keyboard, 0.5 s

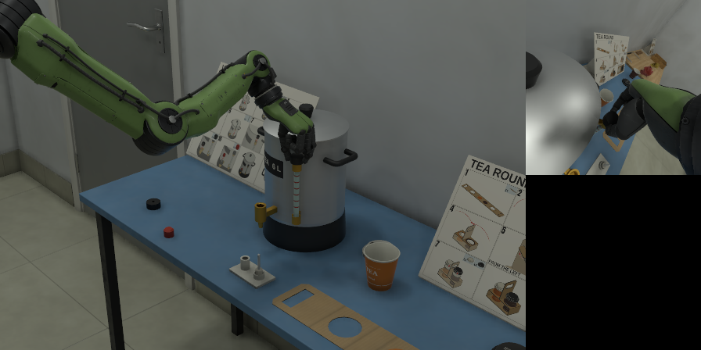R 70 754 1617, 1 100 1, 87 0 -50, 13, tips 13 28 125, 17 67 125, 7 45 69, -10 41 62. Base. Camera 1026, 0 44 90, 100 1 0

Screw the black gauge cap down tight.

> z6 thumb -12 -17 4 index 6 17 4
